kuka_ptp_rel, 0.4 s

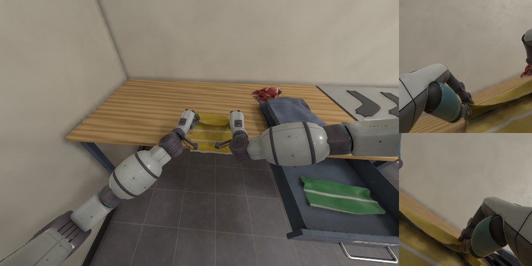R joints -63 140 59 112 -19 -81 117, 829 -131 846, 77 -9 -64, 64 0 77, 0, tips 18 48 154, 30 60 154, 6 64 154. L joints 53 32 -38 111 -24 -37 69, 819 81 844, 74 -26 -62, -65 1 -76, 0, tips 22 -54 153, 35 -65 155, 5 -59 154. Torso joints 375. Base. Head 5 45. Camera 235 7 1327, 70 6 -71, 9 -100 0

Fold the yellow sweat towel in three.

R: PTP_REL {A1 0.62, A2 -0.60, A3 0.14, A4 0.53, A5 1.91, A6 1.83, A7 -0.47}
R: SET_thumb({thumb_x -1.6, thumb_y -19.2, thumb_z 8.3})
R: SET_index({index_x 1.7, index_y 18.4, index_z 7.0})
R: SET_middle({middle_x -0.7, middle_y 10.7, middle_z 2.6})
L: PTP_REL {A1 0.28, A2 0.04, A3 -0.31, A4 0.33, A5 1.05, A6 -1.42, A7 -0.40}
L: SET_thumb({thumb_x -2.0, thumb_y 21.0, thumb_z 8.4})
L: SET_index({index_x 1.3, index_y -14.5, index_z 5.2})
L: SET_middle({middle_x -0.8, middle_y -14.1, middle_z 2.9})
